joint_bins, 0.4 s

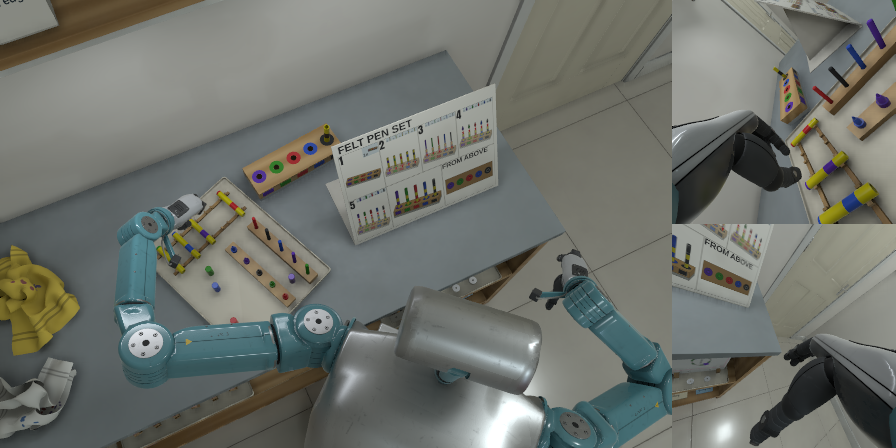R joints 68 43 -39 140 49 -114 64, 463 -193 137, 0 1 -100, 100 0 0, 96, tips 15 -12 123, 21 106 124, 4 106 125. L joints 83 130 -88 99 139 -41 -73, 287 650 103, 15 17 -97, -96 26 -10, 12, tips 16 -28 124, 16 -66 125, 7 -43 74. Torso joints 178. Base. Camera -74 121 1384, 35 15 -93, 40 -92 0

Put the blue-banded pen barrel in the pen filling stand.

128 128 128 128 128 128 128 255 128 128 128 128 128 128 128 128 128 156 152 88 146 106 156 83 32 128 128 128 128 128 128 128 128 128 128 128 128 128
